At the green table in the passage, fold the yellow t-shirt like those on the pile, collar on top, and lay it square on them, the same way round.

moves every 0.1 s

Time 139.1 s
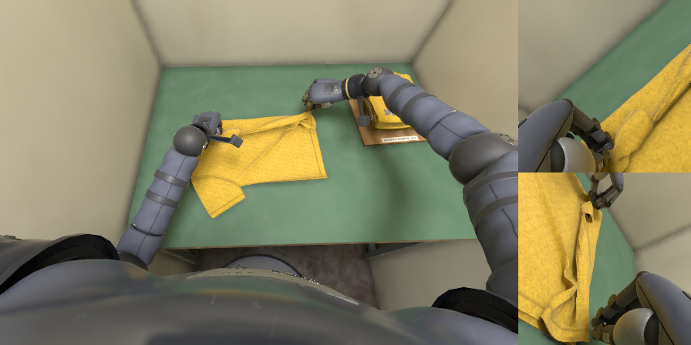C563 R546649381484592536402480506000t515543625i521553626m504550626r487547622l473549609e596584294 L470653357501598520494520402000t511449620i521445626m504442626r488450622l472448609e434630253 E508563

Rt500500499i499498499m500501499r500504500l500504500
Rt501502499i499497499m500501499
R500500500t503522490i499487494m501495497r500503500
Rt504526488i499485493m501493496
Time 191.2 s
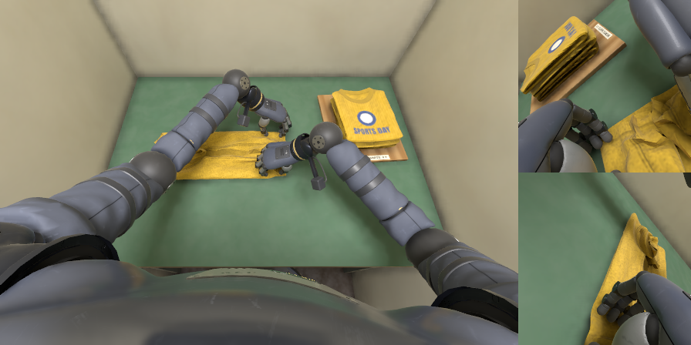C563 R514659327498599514400499499032t514523624i521571625m504570625r487571622l472573609e588619262 L515659363502600500400502499033t515477624i521429625m504429625r488428622l472426609e448609300 E507563

Rt501499500
R500501500
L500501500t500501500
R500502500
Rt501501500i500498500m500498500r500498500l500498500 L500502500t500498500i500502500m500502500r500503500l500502500
R500502500t501507499m500499500r500495500l500495500 L499502500t501493499i500503500m500501500r500506500l500505500
R499503500t502516496i500493498m500497499 L498502500t502484496i499508498m500503499
R498502500t503527492i500487497m500494498r500496500l500496500 L497502500t503473491i499513496m500507498r500504500l500504500
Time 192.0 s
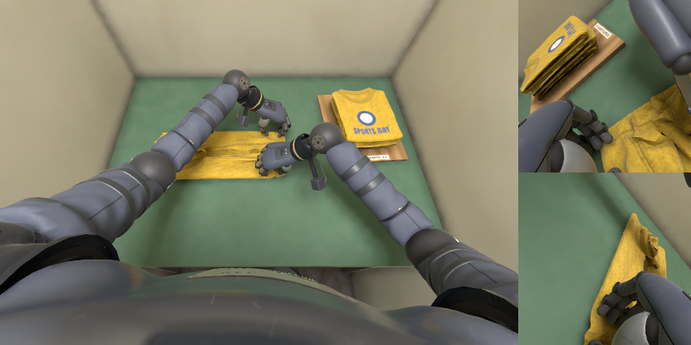C563 R514659327498599514400498499025t515529623i521569625m504569625r487567622l472569609e588619262 L515659363502600500400502499026t515472623i521432625m504430625r488433622l472430609e447609301 E507563

R498502500t503529488i500483495m500491497r500497500 L497501500t503470488i499516495m500509497r500503500l500503500
Rt502522490i500486496m500492498r500497500l500497500 L497500500t502478491i500513496m500508498r500503500l500503500
R499501500t502514494i499488497m500493499r500496500l501496500 L497500500i500510497m500506499r500504500l500504500
R498501500t502514494m500494499r500496500l501496500 L497500500t501487494i500512496m500505499r500504500l500504500
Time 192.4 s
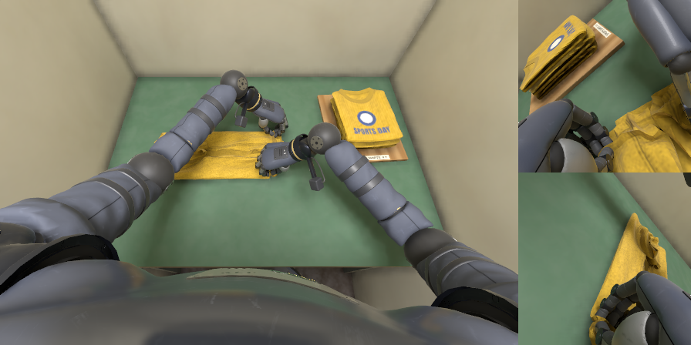C563 R513659327498599514400498499000t517546618i521561623m504563623r487564622l472566609e587619262 L514659363502600500400502499000t517452617i521440623m504439622r488436622l472434609e447610300 E507563

R498501500t502516493i499486496m500493499r500496500l500496500 L496500500t501487494i499514496m500505499r500504500l500504500
R498501500t502517492i500485495m501492498r500496500l500496500 L496501501t501486493m500505499r500503500l500504500
R498501500t502518491l500496500 L497501501t502485493i499516495m500505499r500503500
R497502500t502520490i499483494m501491497r500497500l500497500 L497500500t502484492i500517494m500505499r500503500l500503500
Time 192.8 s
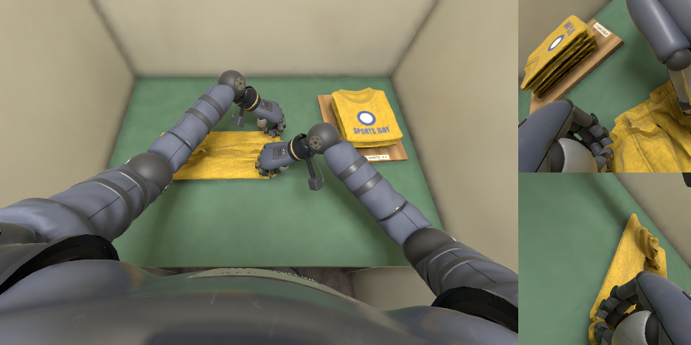C563 R512659327498599514400498499000t517546619i521560624m504560624r487559622l472561609e587619263 L512659363502600500400502499000t517452618i520440624m504442623r488441622l472439609e446610300 E507563

R497502500t502520490 L496501500t502483492m501505499r500503500
Rr500498500l500499500 Lt502482491i500518493m501506498r500503500l500503500
Rt503521489i500482493m500491496r500498500l500498500 Li499519493
Rt503522489 Lt502482490m500506498r500502500l500502500
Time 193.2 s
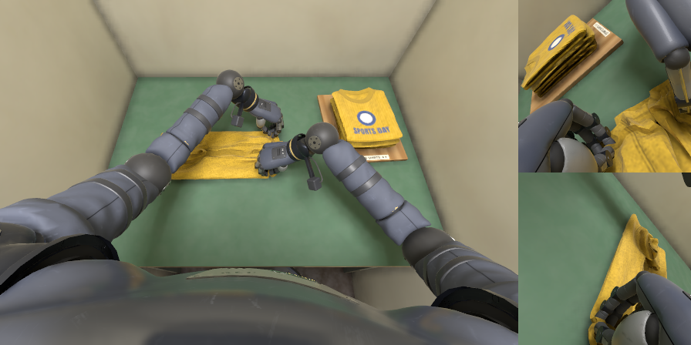C563 R512659327498599514400498499000t517546620i520560625m505559625r487557622l472559609e586619263 L511659363502600500400502499000t518451619i522440625m505443623r488444622l472442609e445610300 E507563

Lm500507498
Ri498481493r500499500l500499500 Lt502481490i497519493r500502500l500502500
Rt502522488m500491496 Li497520492
Rr500499500 Lt502480489m500507497
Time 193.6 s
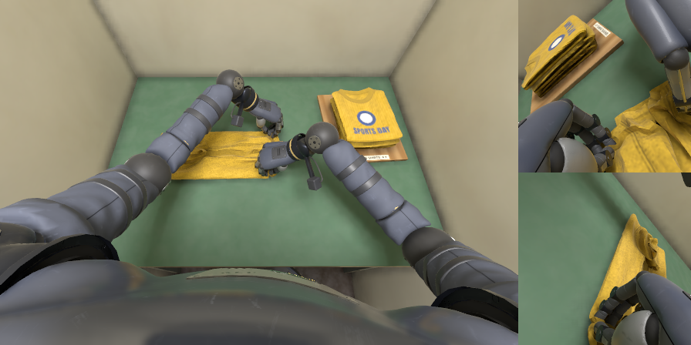C563 R512659327498599514400498499000t517546620i520560625m504559624r487555622l472557609e586619263 L511659363502600500400502499000t517451619i522441625m504445624r488446622l472444609e445610300 E507563

Rt503523488i499480492m500490497r500499500l500499500 Lt502479489i498521492r500502500l501502500
Ri500480492
R499502500500500500500m501490496r500499499 Lm501508497
Rt503524487i500479491r500498499l500499500 Lt502478487r500501500l500501500
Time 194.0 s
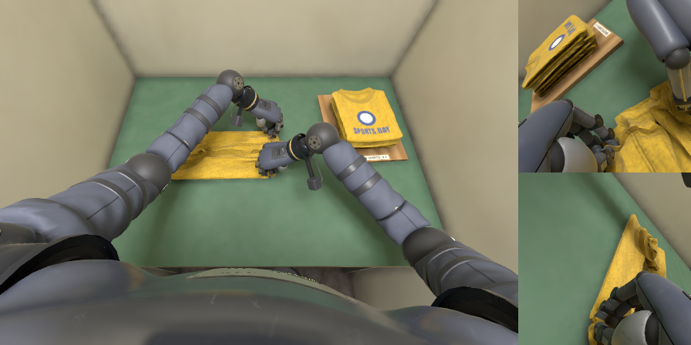C563 R512659327498599514400498499000t517546621i521560626m504558625r487554622l472556609e586619263 L511659363502600500400502499000t517450620i527443625m504444624r488448622l473446609e445610300 E507563

Rm501490495 Li493519492m501509496r500501500l500501500
hold
R500502501l501499500
R499499501t504524487 L499499501i494520491m500509496r500501500l500501500
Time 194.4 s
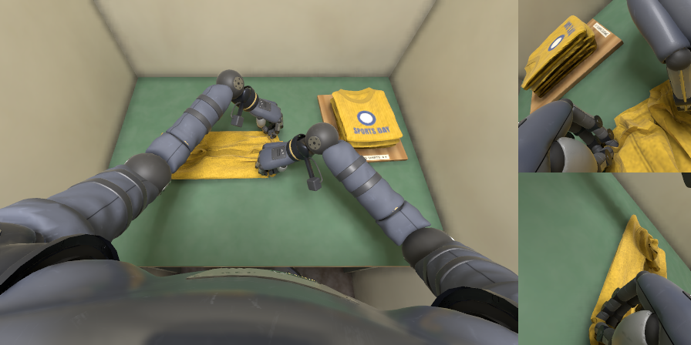C563 R512659327498599514400498499000t515546621i518561625m504558625r487553621l472555609e586620263 L511659363502600500400502499000t516450620i525443626m504445625r488449622l473447609e445610300 E507563

R497493501 L497493502
R494485500 L494485502500499501500t503478487
R492479499500500501500 L492479501i490515493
R490477498 L490477501500498501500m501510495
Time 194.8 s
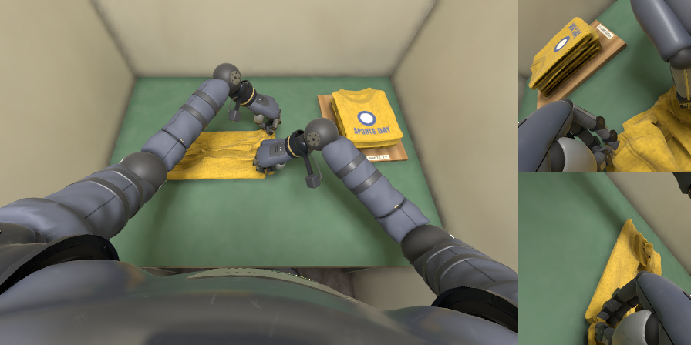C563 R510654326498599514400498499000t515546621i518561625m504557625r487553621l473554609e586619264 L509654363501600500400501498000t515450620i527446625m503444625r488450622l473448609e442609300 E507563

R487476498500501501500 L489476501500498501500t505478488i493517492
R485477498 L486476502500498501500t507479488i499520491
R483477499500500501500 L483477502500498501500
R481477498500500501500 L481477502500498501500r500501500l500501500
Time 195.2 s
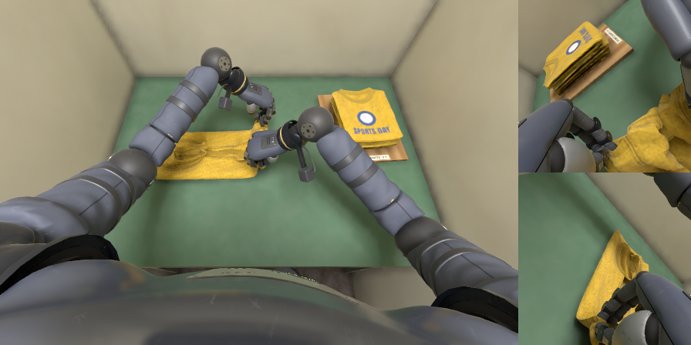C563 R503643325496599514400496500000t515546621i518561625m504557625r487553621l473554609e582618268 L503643364499600500400499495000t512448619i524446625m503441627r488450622l473448609e437607301 E507563

R479478498e489495514 L479478501500498501500m502514493
R476479498500500501500e491491518 L477480501499498501500i495517492
R474482498500500502500e489493516 L476483501499498502500
R474485498 L475485501500498502500t506479488
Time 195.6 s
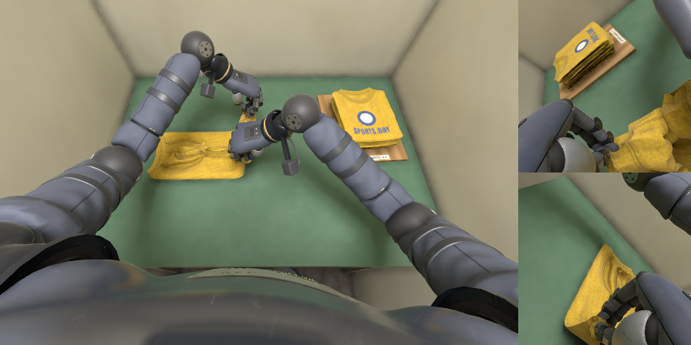C563 R495635325495599514400495500000t515546621i518561625m504558625r487553621l473554609e577615275 L494635364498600499400498492000t513448619i524447625m504441627r488451622l472449609e430605302 E507563

R474488498500501501500 L474488501500498501500
R474490499500501501500 L475490500500498501500
R476492499 L476492500500498501500
R478494499500500501500 L478494500499498501500
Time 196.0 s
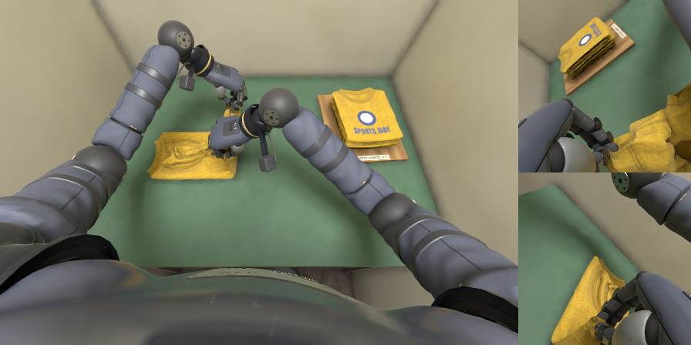C563 R482630324494599514400494501000t515546621i518561625m504558625r487553621l473554609e569614280 L482630365496600500401496489000t512448619i523446625m504441627r488451622l472449609e423604300 E507563

R480496499 L481496500
R485498499 L486497500500499501500
R492499499 L492499500
hold
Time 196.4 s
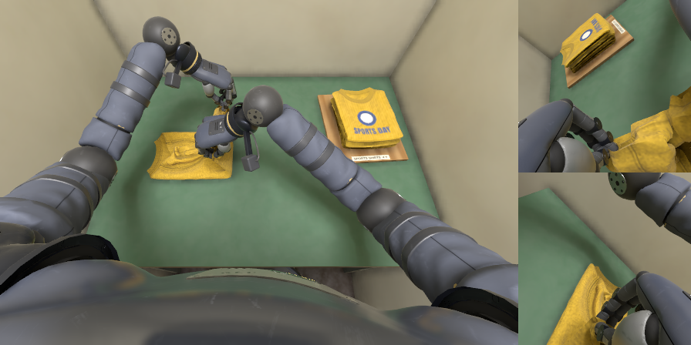C563 R475629324494599514400493501000t515546621i518561625m504558625r487553621l473554609e564613281 L476628365495600499401495487000t512448619i523446625m504441627r488451622l472449609e419603299 E507563

hold
hold
R501500500
hold
hold
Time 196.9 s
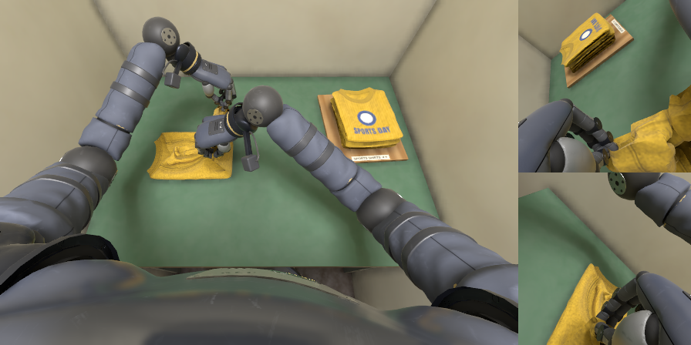C563 R475629324493599514400493501000t515546621i518561625m504558625r487553621l473554609e564613281 L476628365495600499401495487000t512448619i523446625m504441627r488451622l472449609e419603299 E507563

R501500500
hold
hold
hold
Le505503499
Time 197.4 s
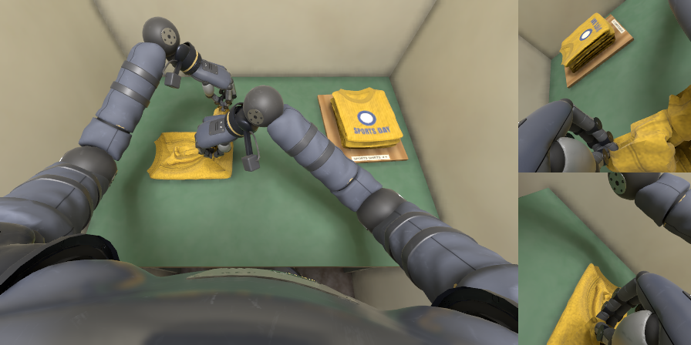C563 R476629324493599514400493501000t515546621i518561625m504558625r487553621l473554609e564613281 L476628365495600499401495487000t512448619i523446625m504441627r488451622l472449609e419603299 E507563

Le514509497
Le520513496
Le522513497
Le521510497
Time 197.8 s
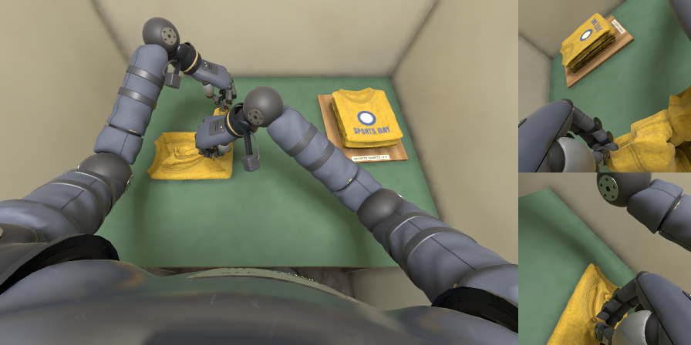C563 R476629324493599514400493501000t515546621i518561625m504558625r487553621l473554609e564613281 L476629365495600499401495487000t512448619i523446625m504441627r488451622l472449609e427608298 E507563

hold
hold
hold
hold
hold
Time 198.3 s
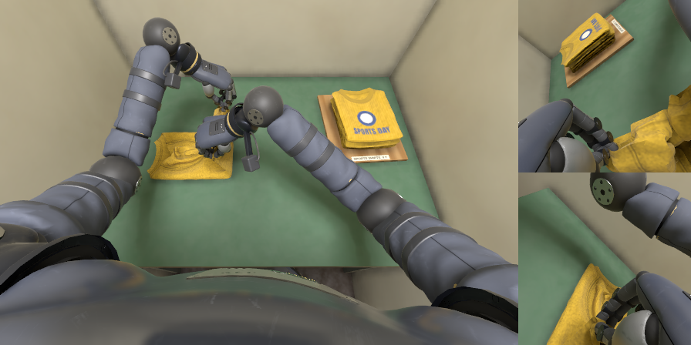C563 R476629324493599514400493501000t515546621i518561625m504558625r487553621l473554609e564613281 L476629365495600499401495487000t512448619i523446625m504441627r488451622l472449609e430609297 E507563

hold
R492500500 L493500500500499500500
R484500500500501501500 L484501500500498500500
R479501499e489497505 L478502500500498500500
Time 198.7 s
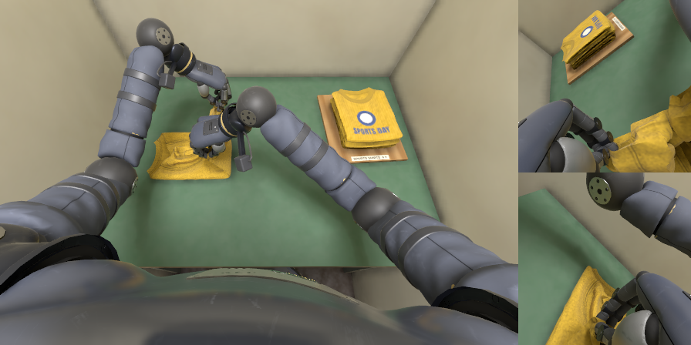C563 R471629324493599514400492502000t515546621i518561625m504558625r487553621l473554609e561613281 L471629365495600499401495485000t512448619i523446625m504441627r488451622l472449609e428609297 E507563

R476503498500500502500e492493509 L476503500500497500500
R476504499e493490511 L476504500500496500500
R475505499500501502500e491490511 L475505500500496500500
R474507499500501502500e490490510 L474508500500497501500
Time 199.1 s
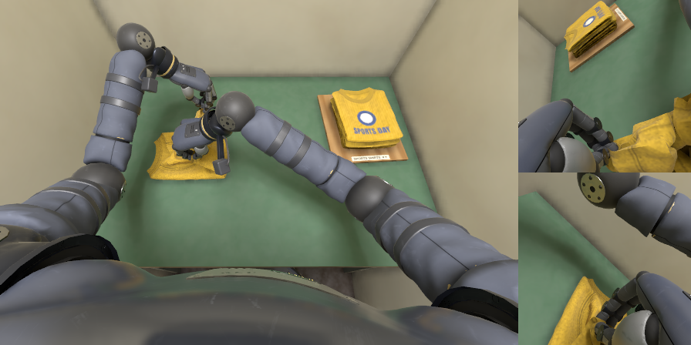C563 R460631324491599514401490502000t515546621i518561625m504558625r487553621l473554609e557609286 L460631365495600499402494480000t512448619i523446625m504441627r488451622l472449609e422609294 E507563

R474509499500500502500e489491509 L473510500500496501500
R475511500500500502500e489491507 L474511500500496500500
R477513500500501503500e490492506 L477513500500496500500
R479514499e491492506 L479514500500496501500
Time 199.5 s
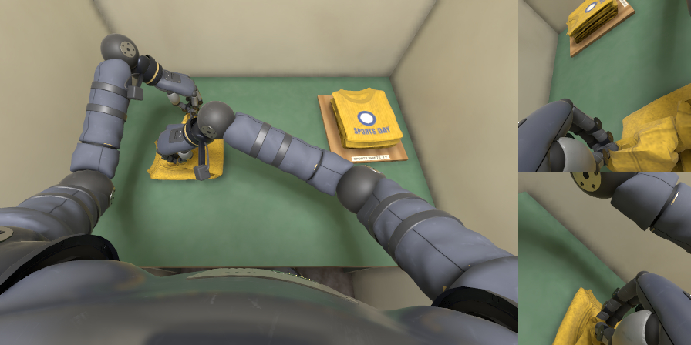C563 R450637324488598514401487503000t515546621i518561625m504558625r487553621l473554609e553605289 L450636365494600498403494475000t512448619i523446625m504441627r488451622l472449609e417610290 E507563

R481516499501501502500e491493505 L481516500500495501500
R483516500501501502500e492494504 L483516500500496500500
R486517500500501502500e493494504 L485517500500496500500
R489516500500500502500e495494504 L489516501500496501500
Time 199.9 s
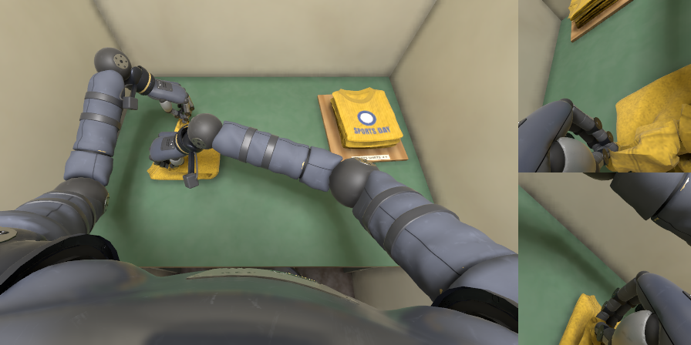C563 R442644324486598514401485504000t515546621i518561625m504558625r487553621l473554609e549601292 L442643365494600498405494468000t512448619i523446625m504441627r488451622l472449609e414611286 E507563

R492515500500500502500e496494504 L491515500500497501500
R493513499e496496502 L493514500500498500500
R495511499500501501500e496498501 L495512500500498500500
R497507500e498499500 L498507500
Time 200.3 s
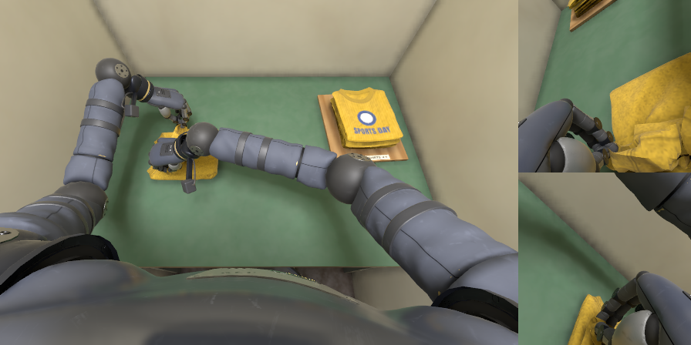C563 R440649324484598515402483505000t515546621i518561625m504558625r487553621l473554609e546599293 L440649365494600497406493465000t512448619i523446625m504441627r488451622l472449609e414612285 E507563

R499502500500500501500
hold
hold
hold
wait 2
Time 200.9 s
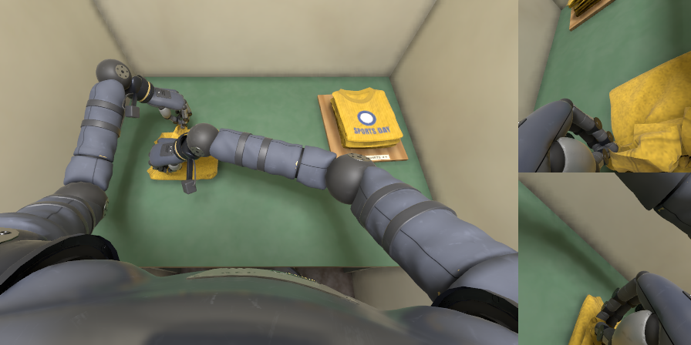C563 R439649324483598515402483505000t515546621i518561625m504558625r487553621l473554609e546600293 L440649365494600497406493465000t512448619i523446625m504441627r488451622l472449609e414612284 E507563

hold
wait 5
R500504500 L499503500
R499507500 L498506500
R498507499 L497508500
